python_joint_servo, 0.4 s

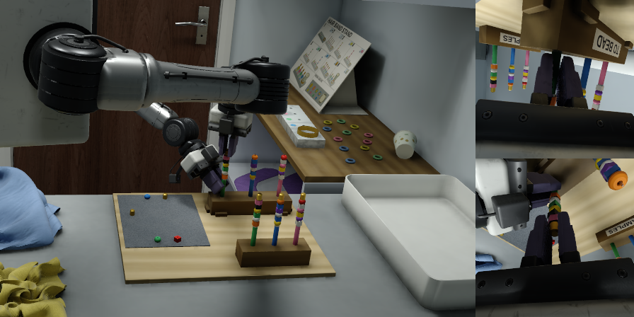R joints 84 -4 -105 75 88 -74 -151, 493 127 181, 0 0 -100, 77 -63 0, 11. L joints 42 49 -79 102 67 -18 -15, 487 138 77, 40 -71 -58, 87 49 0, 10. Torso joints 413. Base. Camera -179 -1295 831, 41 82 -39, 91 -40 11
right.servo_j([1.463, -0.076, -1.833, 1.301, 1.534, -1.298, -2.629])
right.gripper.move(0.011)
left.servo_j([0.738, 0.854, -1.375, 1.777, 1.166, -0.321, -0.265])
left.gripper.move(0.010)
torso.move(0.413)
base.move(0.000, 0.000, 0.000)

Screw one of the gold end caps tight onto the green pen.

right.servo_j([1.481, -0.073, -1.829, 1.313, 1.548, -1.304, -1.988])
right.gripper.move(0.007)
left.servo_j([0.742, 0.863, -1.362, 1.801, 1.152, -0.341, -0.243])
left.gripper.move(0.005)
torso.move(0.404)
